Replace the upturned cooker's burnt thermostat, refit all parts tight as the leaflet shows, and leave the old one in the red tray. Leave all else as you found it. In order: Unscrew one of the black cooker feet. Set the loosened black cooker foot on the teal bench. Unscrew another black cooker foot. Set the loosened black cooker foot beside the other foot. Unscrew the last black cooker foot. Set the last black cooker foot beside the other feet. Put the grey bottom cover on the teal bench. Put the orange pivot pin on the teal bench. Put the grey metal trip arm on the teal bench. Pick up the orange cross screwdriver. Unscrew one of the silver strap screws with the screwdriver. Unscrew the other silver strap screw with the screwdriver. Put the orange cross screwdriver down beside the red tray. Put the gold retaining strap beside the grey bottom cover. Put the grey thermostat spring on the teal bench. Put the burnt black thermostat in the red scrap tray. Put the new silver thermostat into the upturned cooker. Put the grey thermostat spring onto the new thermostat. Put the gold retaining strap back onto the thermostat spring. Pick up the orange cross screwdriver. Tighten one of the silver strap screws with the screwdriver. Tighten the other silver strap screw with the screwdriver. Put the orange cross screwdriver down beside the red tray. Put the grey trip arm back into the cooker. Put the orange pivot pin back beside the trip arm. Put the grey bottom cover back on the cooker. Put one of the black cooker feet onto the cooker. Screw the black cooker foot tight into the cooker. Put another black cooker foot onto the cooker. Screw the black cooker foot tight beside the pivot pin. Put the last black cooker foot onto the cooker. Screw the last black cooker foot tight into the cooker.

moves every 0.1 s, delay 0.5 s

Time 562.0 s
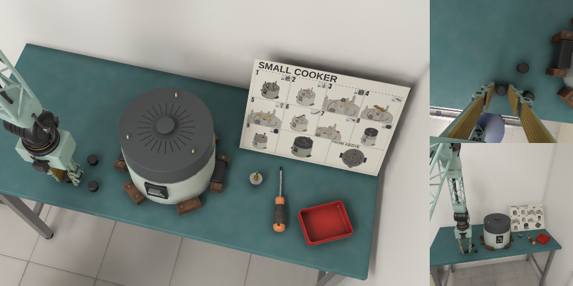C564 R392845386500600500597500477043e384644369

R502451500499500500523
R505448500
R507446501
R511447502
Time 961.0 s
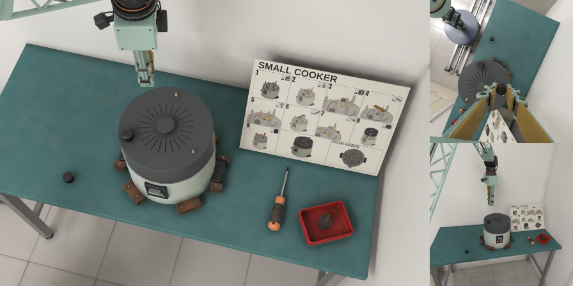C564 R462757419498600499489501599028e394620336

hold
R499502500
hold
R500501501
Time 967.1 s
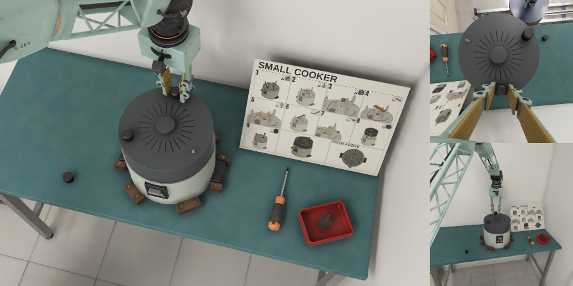C564 R474783423500600500410500544039e409637347

R500500500500459500500
R500500500500459500500
R500500500500459500500
R500500500500459500500
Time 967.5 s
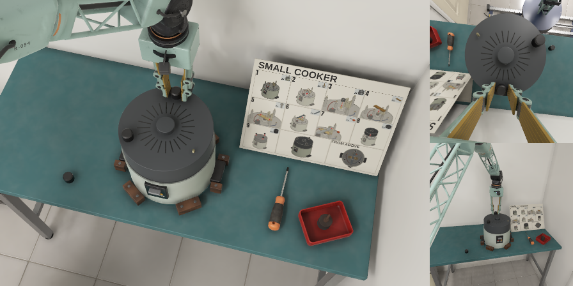C564 R474783423500600500401500517039e409637347

R500500500500458501500
R500500500500458501500
R500500500500459500500
R500500500500460500500
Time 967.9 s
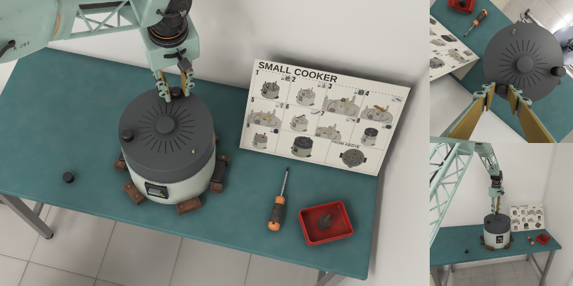C564 R474783423500600500410500457039e409637347

R500500500500459500500
R500501500500459500500
R499500500500459500500
R500500500500459500500
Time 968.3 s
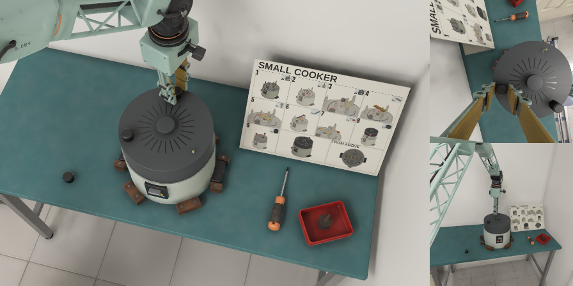C564 R474783423500600500452500412039e409637346

R500500500500459500500
R500500500500459500500
R500500500500459500500
R500500500500459500500
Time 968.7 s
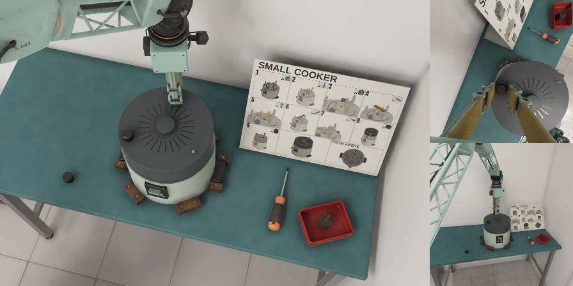C564 R474783423500600500512500401039e409637347

R500500500500459500500
R500500500500459500500
R500500500500459500500
R500500500500459500500
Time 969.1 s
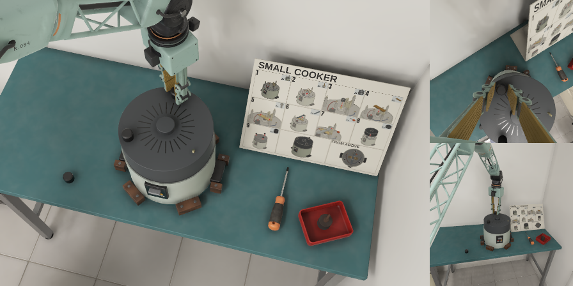C564 R474783423500600500567500426039e409637347

R500500500500459500500
R500500500500459500500
R500500500500459500500
R500500500500459500500
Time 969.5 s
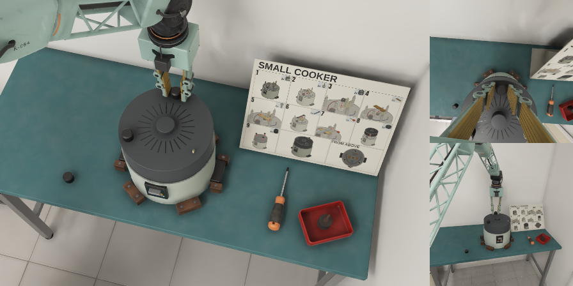C564 R474783423500600500598500478039e409637346

R500500500500459500500
R500500500500468500500
R500500500500485500500
hold
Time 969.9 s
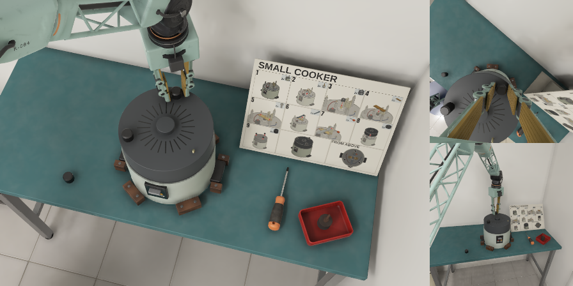C564 R474783423500600500592500539039e409637346

hold
R500500500500500500461
hold
hold
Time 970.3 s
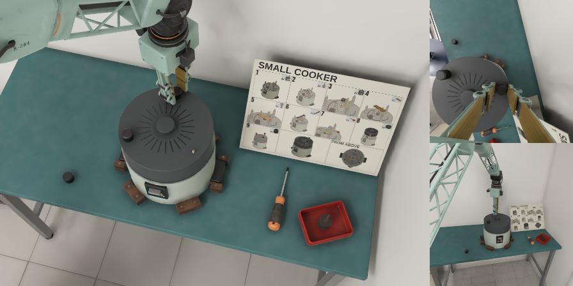C564 R474783423500600500556500583039e409637346

hold
hold
hold
hold
hold
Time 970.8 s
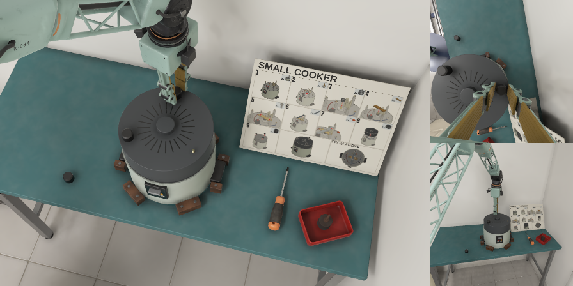C564 R474783423500600500554500584034e409637346

R500500500500518500500
R500500500500535500500
R500500500500541500500
R500500500500541500500
R500500500500541500500
R500500500500541500500
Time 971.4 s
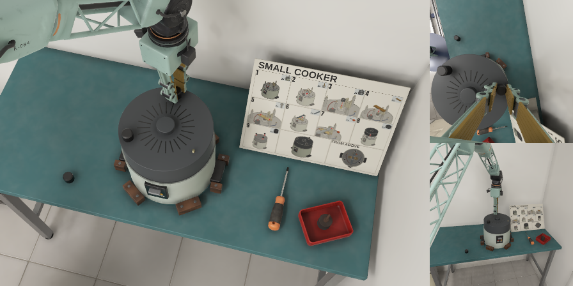C564 R474783423500600500554500584028e409637347

R500500500500541500500
R500500500500541500500
R500500500500541500500
R500500500500541500500
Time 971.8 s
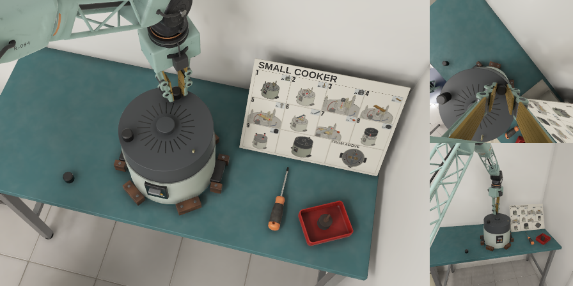C564 R474783423500600500590500543028e409637347

R500500500500541500500
R500500500500541500500
R500500500500542500500
R500500500500542500500
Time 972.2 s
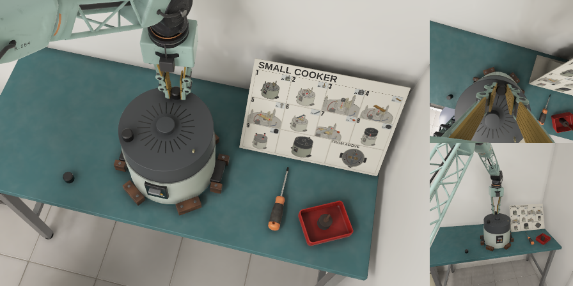C564 R474783423500600500599500483028e409637347

R500500500500541500500
R500500500500541500500
R500500500500541500500
R500500500500541500500
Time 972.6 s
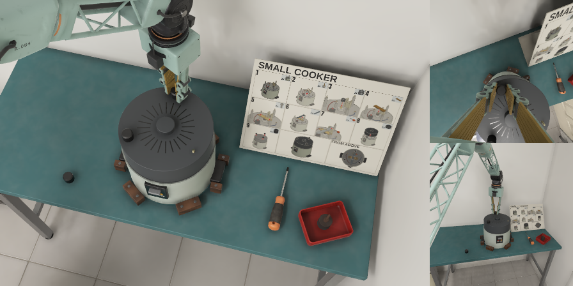C564 R474783423500600500570500429028e409637346

R500500500500541500500
R500500500500541500500
R500500500500541500500
R500500500500542500500
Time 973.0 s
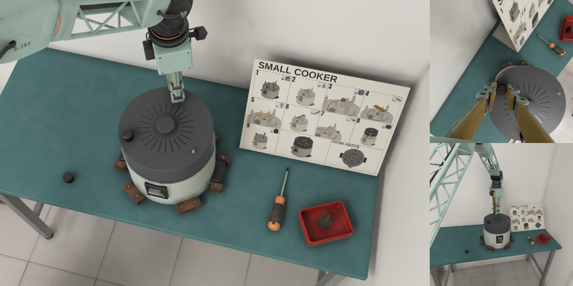C564 R474783423500600500516500401028e409637346

R500500500500542500500
R500500500500541500500
R500500500500541500500
R500499500500541500500
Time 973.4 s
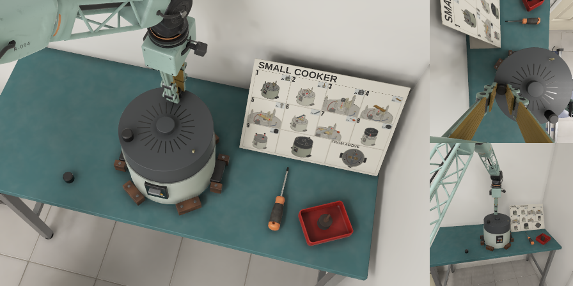C564 R474783423500600500456500410028e409637346

R500499500500541501500
R500499500500541501500
R500499500500541500500
R500499500500535500511
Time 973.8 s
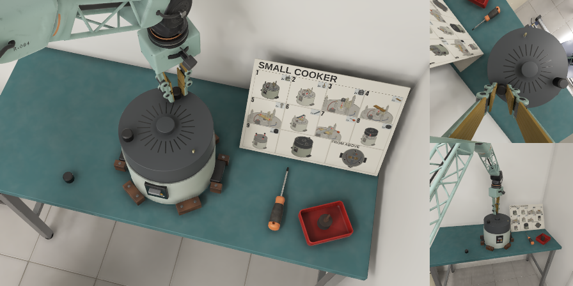C564 R474783423500600500412500453028e409637346

R500499500500519501500
hold
R500500500500500500500
R499501500500493500500
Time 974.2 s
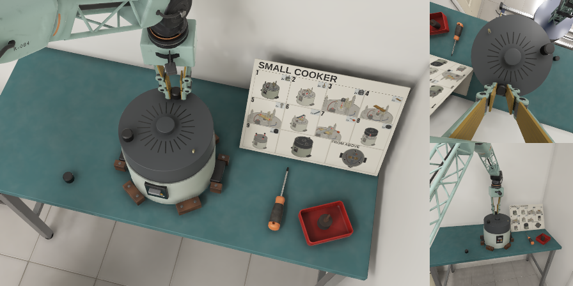C564 R474783423500600500401500512028e409637346

R499500500500478500500
R500500500500464500500
R500500500500459500500
R500501500500459500500
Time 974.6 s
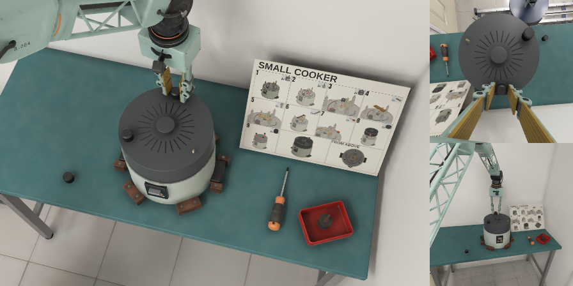C564 R475783423500600500410500543040e409637346

R500501500500459500500
R500500500500458500500
R500499500500458500500
R500500500500459500500
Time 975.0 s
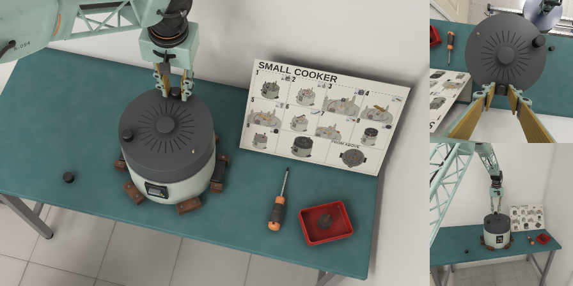C564 R474783423500600500401500515040e409637346

R500500500500459500500
R500500500500459500500
R500500500500459500500
R500500500500459500500
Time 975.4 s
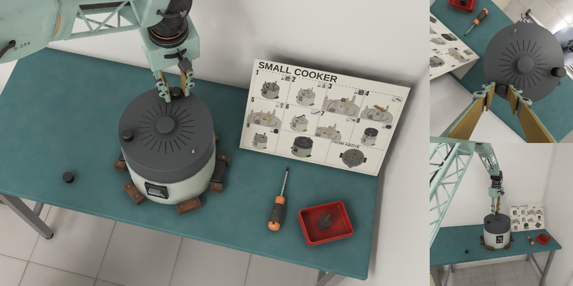C564 R474783423500600500411500455040e409637347

R500500500500459500500
R500500500500459500500
R500500500500459500500
R500500500500459500500
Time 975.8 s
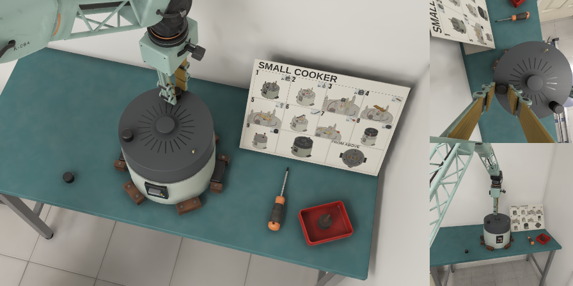C564 R474783423500600500453500411040e409637346

R500500500500459500500
R500500500500459500500
R500500500500459500500
R500500500500459500500
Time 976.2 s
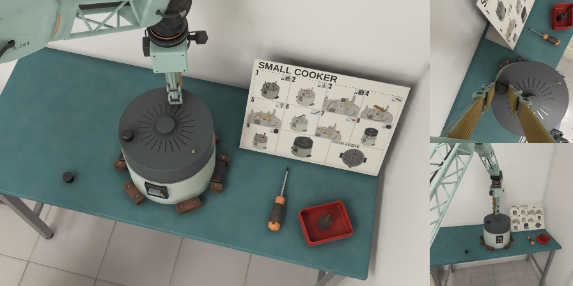C564 R474783423500600500513500401040e408637346

R500500500500459500500
R500500500500459500500
R500500500500459500500
R500500500500459500500
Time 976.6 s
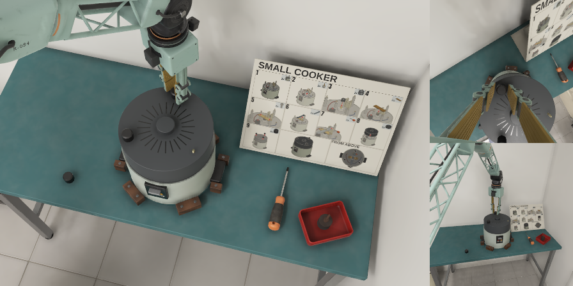C564 R474783423500600500568500427040e409637346

R500500500500459500500
R500500500500459500500
R500500500500459500500
R500500500500459500500
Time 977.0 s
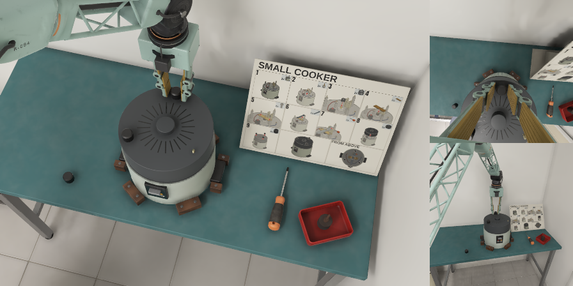C564 R474783423500600500598500480040e409637346

R500500500500459500500
R500500500500469500500
R500500500500486500500
hold
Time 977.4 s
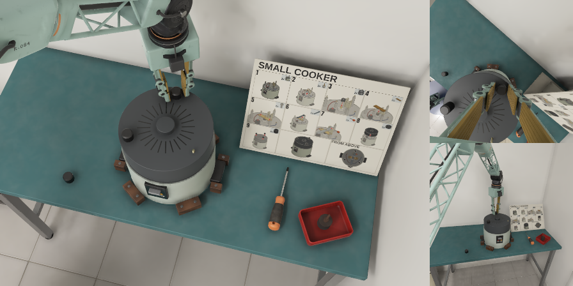C564 R474783423500600500592500540040e409637346

R500500500500501500461
hold
hold
hold
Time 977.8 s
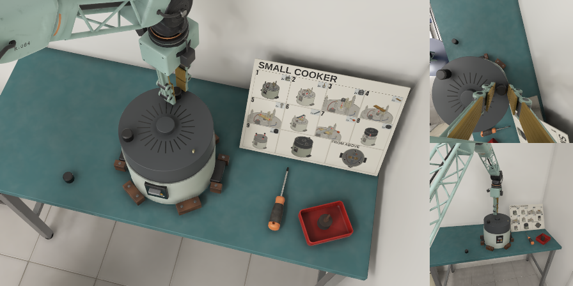C564 R474783423500600500556500583040e409637346

hold
R500500500500511500500
R500500500500527500500
R500500500500538500500
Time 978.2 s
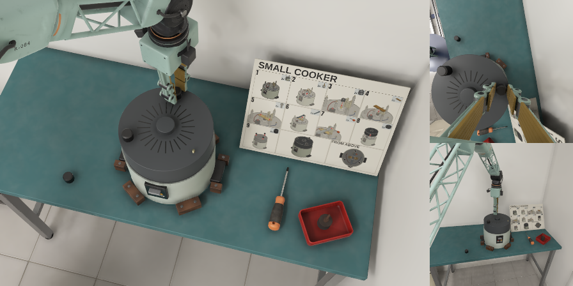C564 R474783423500600500554500584030e409637346

R500500500500541500500
R500500500500541500500
R500500500500541500500
R500500500500541500500
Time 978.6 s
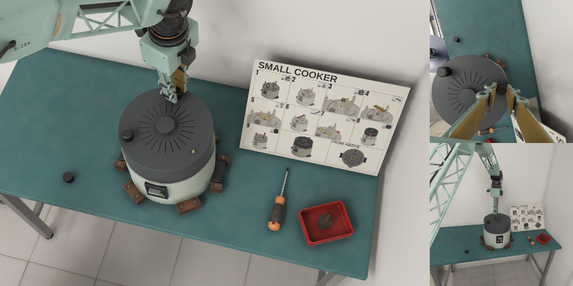C564 R474783423500600500559500581029e409637347

R500500500500541500500
R500500500500541500500
R500500500500541500500
R500500500500541500500
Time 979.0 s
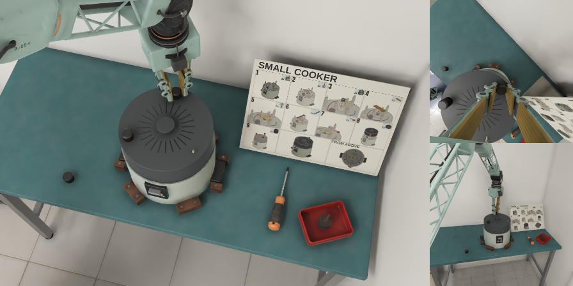C564 R474783423500600500594500534029e409637346

R500500500500542500500
R500500500500542500500
R500500500500541500500
R499500500500541500500
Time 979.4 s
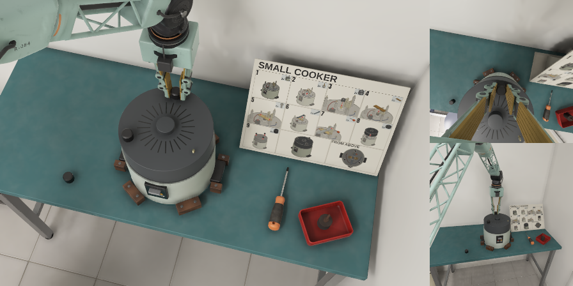C564 R474783423500600500596500474029e409637346

R499500500500541500500
R499500500500541500500
R500500500500541500500
R500500500500541501500
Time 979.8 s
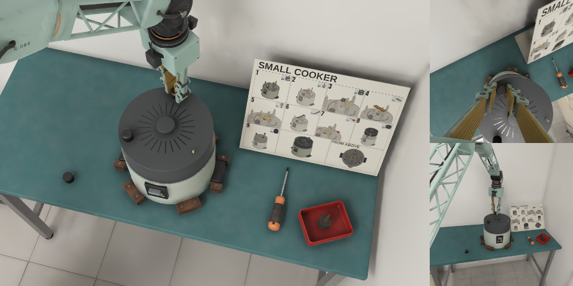C564 R475783423500600500563500422029e409637346

R500500500500541501500
R499500500500541500500
R499500500499542500500
R499500500500541500500
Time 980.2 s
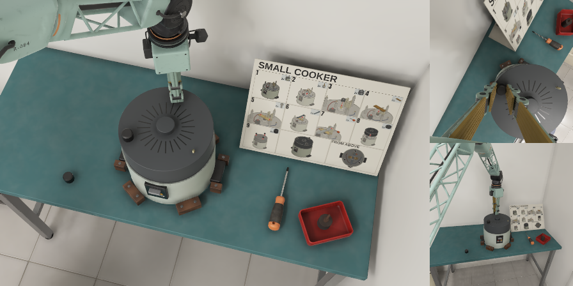C564 R475783423500600500507500400029e409637346

R500500500500541501500
R500500500500541501500
R500500500500541500500
R500500501500541500500
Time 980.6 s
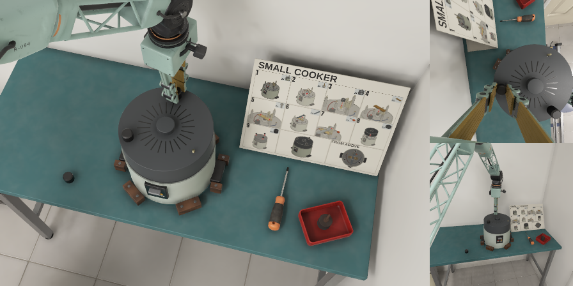C564 R475783423500600500448500415029e409637346

R500500501500542500500
R500499501500541500500
R500499500500539500510
R500499500500526500500
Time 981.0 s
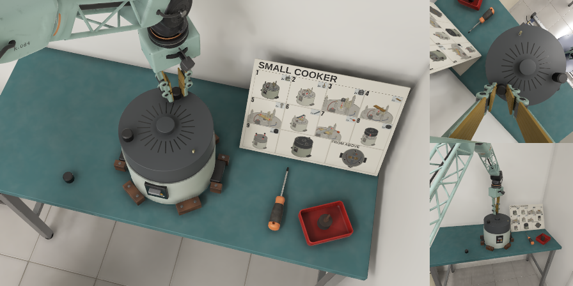C564 R474783423500600500408500461029e409637346

hold
hold
hold
R500501500500500500500
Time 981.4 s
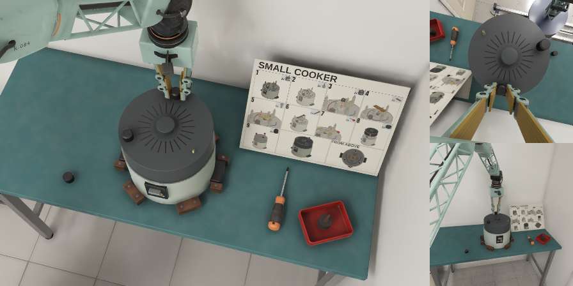C564 R474783423500600500402500521029e409637347

hold
hold
hold
R500500500500483500500
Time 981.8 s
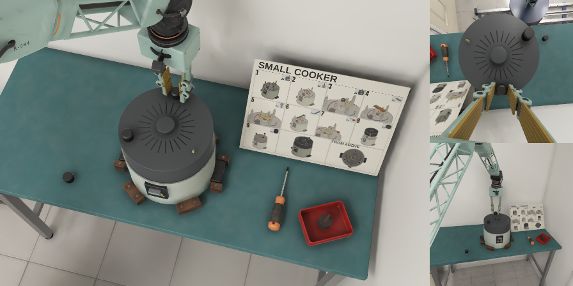C564 R474783423500600500410500543039e409637346

R500500500500466500500
R500500500500459500500
R500500500500459500500
R500500500500459500500
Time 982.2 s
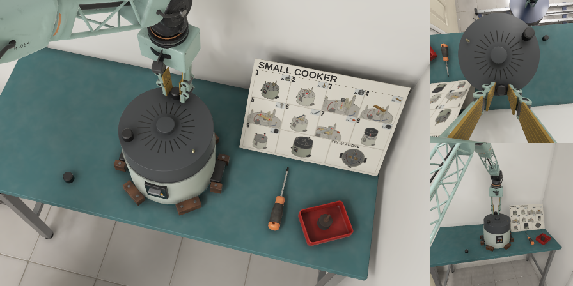C564 R474783423500600500410500543039e409637347

R500500500500460501500
R500500500500460501500
R500500500500459500500
R500499500500459500500
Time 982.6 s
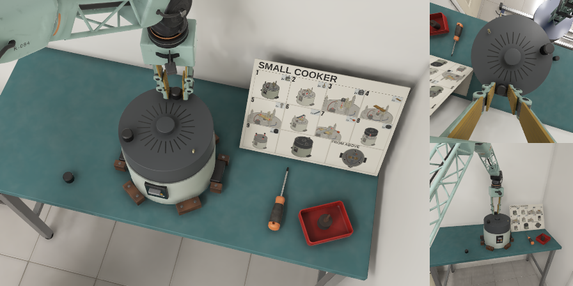C564 R474783423500600500400500497039e409637347

R500499500500459500500
R500501500500459500500
R499500500500460500500
R500500500500460500500
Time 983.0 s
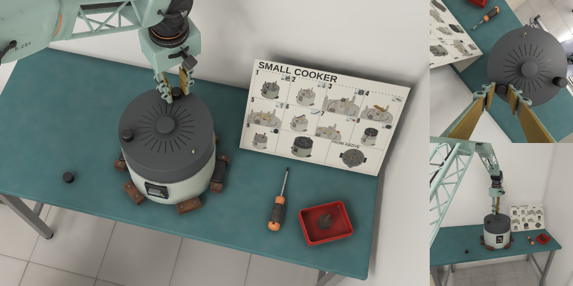C564 R474783423500600500419499441039e409637347

R500500500500459500500
R500500500500459500500
R500500500500460500500
R500500500500460500500
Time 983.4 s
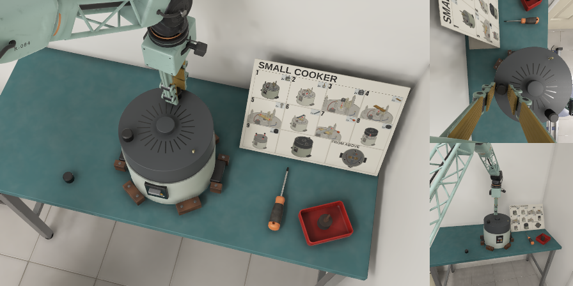C564 R474783423500600500468500405039e409637347

R500500500500459500500
R500500500500459500500
R500500500500460500500
R500500500500460500500
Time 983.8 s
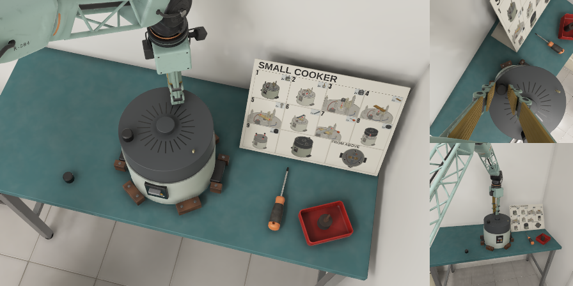C564 R474783423500600500528500404039e409637347

R500500500500460500500
R500500500500459500500
R500500500500459500500
R500500500500459500500
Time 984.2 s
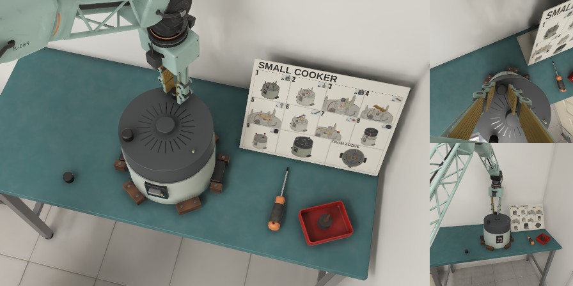C564 R474783423500600500578500438039e408637346

R500500500500460500500
R500500500500460500500
R500500500500460500500
R500500500500460500500
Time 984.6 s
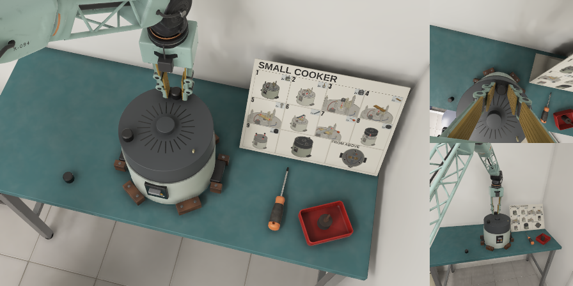C564 R474783423500600500600500494039e409637346

R500500500500459500500
R500500500500459500500
R500500500500460500500
R500500500500460500500
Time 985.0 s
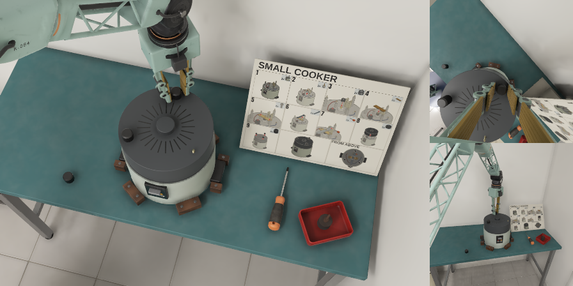C564 R474783423500600500586500552039e409637346

R500500500500464500500
R500500500500479500500
hold
hold
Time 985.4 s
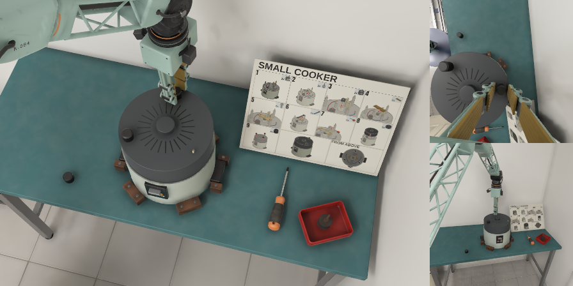C564 R474783423500600500541500591039e409637346

R500500500500501500461
hold
hold
hold
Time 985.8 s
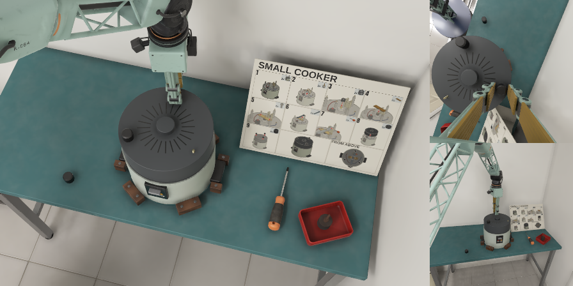C564 R474783423500600500500500600039e409637346

hold
hold
R500500500500505500500
R500500500500521500500
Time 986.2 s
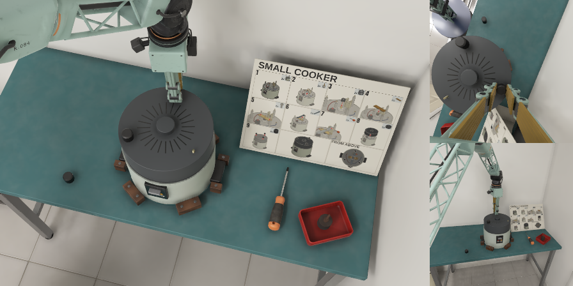C564 R474783423500600500501500600029e409637346

R500500500500535500500
R500500500500540500500
R500500500500541500500
R500500500500541500500
R500500500500541500500
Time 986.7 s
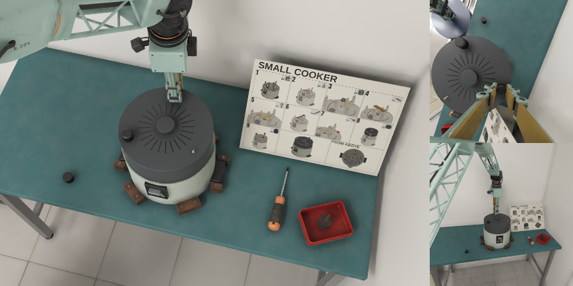C564 R474783423500600500504500600028e409637346

R500500500500541500500
R500500500500542500500
R500500500500542500500
R500500500500541500500
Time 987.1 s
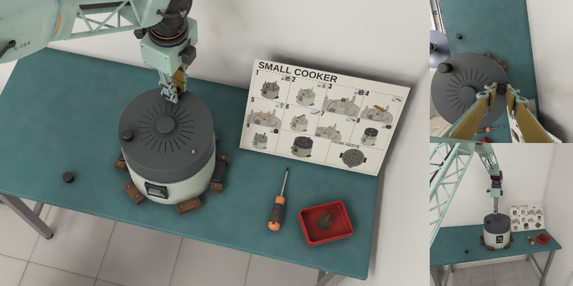C564 R474783423500600500556500583028e409637347

R500500500500541500500
R500500500500541500500
R500500500500541500500
R500500500500542500500
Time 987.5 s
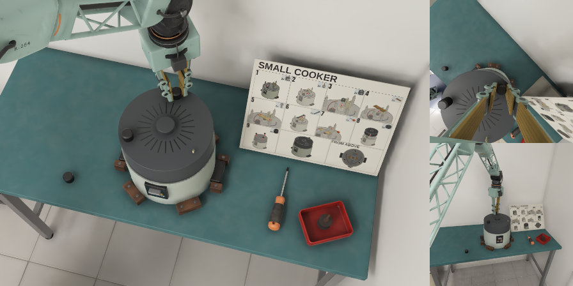C564 R474783423500600500594500534028e409637347

R500500500500541500500
R500500500500541500500
R500500500500541500500
R500500500500541500500
